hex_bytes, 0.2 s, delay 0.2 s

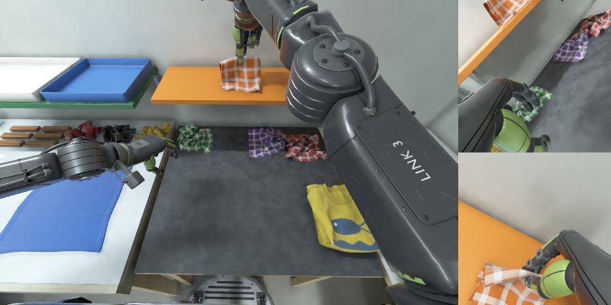R 38 228 600, -1 100 1, 19 -1 98, 0, tips 12 36 125, 25 49 125, 7 53 126, -10 43 56, -22 42 51. L -189 429 333, 13 97 22, -49 26 -83, 45, tips 15 -16 124, 23 -77 125, 7 -76 125, -10 -40 66, -21 -39 60. Base. Camera 610, 0 75 66, 100 0 0

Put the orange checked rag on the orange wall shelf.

81389687272A8097B3FFF80080080080080080080080080080080080080080080080080080080080080087A800800800800800800800800800800800800800800800800800800
